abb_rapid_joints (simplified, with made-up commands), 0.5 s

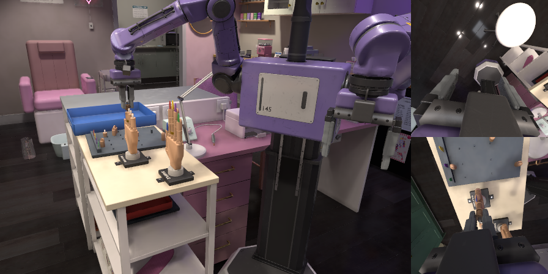R joints 154 -10 -54 112 51 -74 77, 358 -493 207, 0 0 -100, -86 51 -1, 16. L joints 151 36 34 96 -16 -95 60, 503 250 245, 0 0 -100, 0 -100 0, 94. Torso joints 734. Base. Camera 1115 268 475, -81 -47 -35, -51 86 2
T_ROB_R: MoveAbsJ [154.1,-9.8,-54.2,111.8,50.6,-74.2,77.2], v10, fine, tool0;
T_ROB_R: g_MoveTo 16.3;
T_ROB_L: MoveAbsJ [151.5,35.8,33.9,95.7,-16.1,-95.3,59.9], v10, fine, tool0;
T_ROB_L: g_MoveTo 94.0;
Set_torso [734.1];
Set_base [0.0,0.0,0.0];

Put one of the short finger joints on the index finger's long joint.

T_ROB_R: MoveAbsJ [151.3,-8.4,-53.6,112.4,51.7,-70.8,74.6], v30, fine, tool0;
T_ROB_R: g_MoveTo 0.0;
T_ROB_L: MoveAbsJ [150.9,34.8,34.2,94.8,-15.5,-95.5,60.0], v10, fine, tool0;
Set_torso [732.7];
